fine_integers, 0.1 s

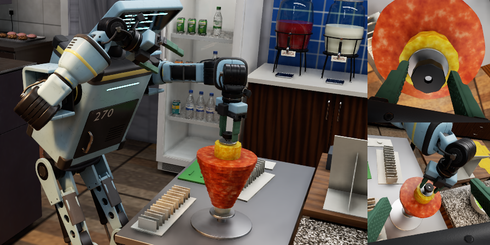R 451 -113 587, 36 80 -49, 81 -1 58, 110. L 596 54 338, -1 0 -100, 95 -33 -1, 55. Base. Camera 1389 -1296 869, -56 77 -30, 80 60 5
45108,-11288,58737,-15025,-20455,-14608,11000,59598,5404,33841,-25525,-18194,45,5464,0,0,0

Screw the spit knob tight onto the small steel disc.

45123,-11314,58761,-15028,-20452,-14607,11000,59618,5417,33837,-20371,-23836,71,5464,1,-6,1
